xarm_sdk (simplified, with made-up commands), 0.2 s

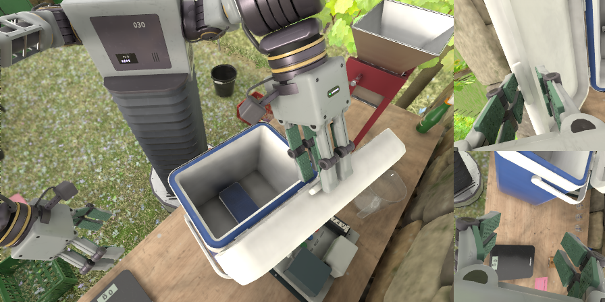R 725 36 363, -6 45 -89, 81 54 21, 90. L 691 435 556, 46 33 -83, -69 -45 -56, 31. Camera 851 297 840, -57 0 -82, 4 100 -3
right.set_servo_cartesian([724.7, 36.4, 362.6, 166.4, -23.5, 129.3])
right.set_gripper_position(686)
left.set_servo_cartesian([691.1, 434.6, 556.0, -145.7, 1.3, -56.3])
left.set_gripper_position(233)

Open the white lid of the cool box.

right.set_servo_cartesian([724.7, 36.4, 362.4, 166.5, -23.6, 129.3])
left.set_servo_cartesian([705.6, 443.0, 552.0, -146.3, 0.7, -56.8])
left.set_gripper_position(317)
